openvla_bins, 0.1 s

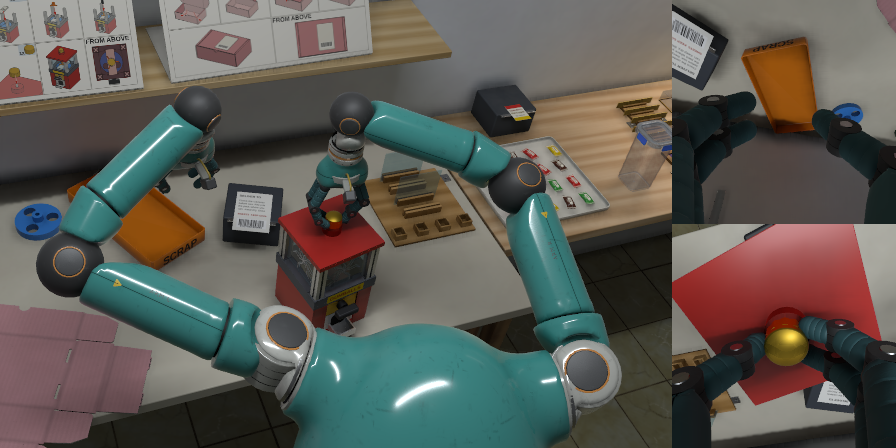R -2 -13 1514, -12 70 70, -97 6 -22, 20, tips 0 -19 145, 12 18 146, -12 18 147. L -274 -75 1480, -27 43 86, -84 33 -43, 40, tips 0 29 145, 12 -28 146, -12 -28 146. Base. Camera 1318, 12 -70 -70

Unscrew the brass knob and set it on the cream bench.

128 128 128 132 101 101 10 128 128 128 128 128 128 128 128 128 128 128 128 128 128 128 82 128 128 128 128 128 128 128 128 128 128 128 128
